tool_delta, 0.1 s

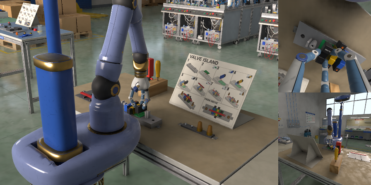R 9 637 1489, 1 100 1, -70 0 71, 28, tips 0 -20 150, 19 13 147, -19 13 148. Base. Camera 716, 0 36 93, 100 0 0

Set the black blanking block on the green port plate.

R500500501500500499485t500514494i499493499m500492499 B500500500
